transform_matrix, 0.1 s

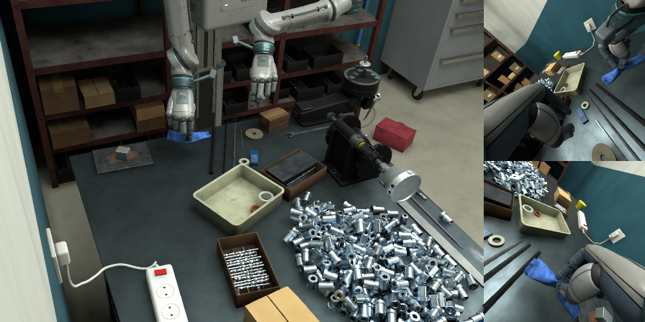R 402 -358 84, 0 0 -100, 84 -54 0, 0, tips 15 38 122, 24 51 120, 6 51 123, -8 28 66, -17 30 58. L 435 -142 153, 10 -7 -99, -81 58 -13, 15, tips 15 -32 122, 24 -63 123, 6 -63 123, -8 -31 78, -18 -32 70. Camera 1434 -964 932, -62 49 -62, 58 81 6
right matrix: 0.544 0.839 -0.002 0.402 0.839 -0.544 0.003 -0.358 0.002 -0.003 -1.000 0.084; gripper: 0.000; thumb: 0.015 0.038 0.122; index: 0.024 0.051 0.120; middle: 0.006 0.051 0.123; ring: -0.008 0.028 0.066; little: -0.017 0.030 0.058
left matrix: -0.582 -0.807 0.101 0.435 -0.813 0.578 -0.075 -0.142 0.002 -0.126 -0.992 0.153; gripper: 0.015; thumb: 0.015 -0.032 0.122; index: 0.024 -0.063 0.123; middle: 0.006 -0.063 0.123; ring: -0.008 -0.031 0.078; little: -0.018 -0.032 0.070

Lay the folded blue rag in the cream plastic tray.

right matrix: 0.507 0.862 -0.002 0.411 0.862 -0.507 0.003 -0.358 0.002 -0.003 -1.000 0.085; thumb: 0.017 0.051 0.117; index: 0.022 0.048 0.119; middle: 0.005 0.045 0.120; ring: -0.008 0.028 0.065; little: -0.016 0.031 0.057
left matrix: -0.583 -0.806 0.101 0.435 -0.813 0.578 -0.075 -0.142 0.002 -0.126 -0.992 0.153; thumb: 0.015 -0.033 0.122; middle: 0.006 -0.062 0.123; ring: -0.009 -0.031 0.078
